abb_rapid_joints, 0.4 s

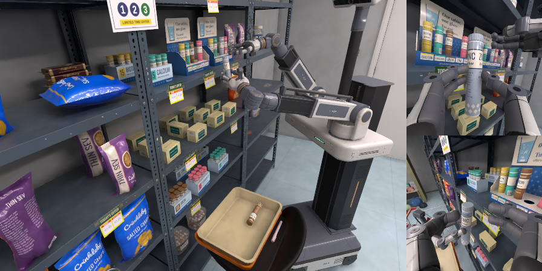R joints -15 135 56 -2 -54 91, 612 -24 1511, 96 23 -15, 24 -97 0, 45, tips 0 -32 130, 12 31 131, -12 31 131. L joints 9 104 160 105 -86 20, 644 23 1425, 15 -95 28, -99 -13 10, 22, tips 0 20 145, 12 -18 146, -12 -20 147. Torso joints 704. Camera 971 1102 1657, -16 -88 -45, -98 20 -4
T_ROB_R: MoveAbsJ [-15.3,134.7,56.0,-2.0,-53.5,91.3], vmax, fine, tool0;
T_ROB_R: g_MoveTo 45.5;
T_ROB_R: Set_thumb [0.0,-32.0,129.6];
T_ROB_R: Set_index [11.5,30.6,130.5];
T_ROB_R: Set_middle [-11.5,30.6,130.6];
T_ROB_L: MoveAbsJ [8.6,104.5,159.9,105.4,-85.5,19.5], vmax, fine, tool0;
T_ROB_L: g_MoveTo 21.5;
T_ROB_L: Set_thumb [0.0,20.0,144.9];
T_ROB_L: Set_index [11.5,-17.6,146.1];
T_ROB_L: Set_middle [-11.5,-19.6,146.6];
Set_torso [704.5];

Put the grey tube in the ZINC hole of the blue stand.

T_ROB_R: g_MoveTo 45.6;
T_ROB_R: Set_thumb [0.0,-32.2,129.6];
T_ROB_R: Set_index [11.5,30.8,130.5];
T_ROB_R: Set_middle [-11.5,30.7,130.5];
T_ROB_L: MoveAbsJ [4.8,105.3,194.3,110.1,-88.7,15.2], vmax, fine, tool0;
T_ROB_L: g_MoveTo 6.6;
T_ROB_L: Set_thumb [0.0,1.9,137.7];
T_ROB_L: Set_index [11.5,-5.1,141.1];
T_ROB_L: Set_middle [-11.5,-4.2,141.1];
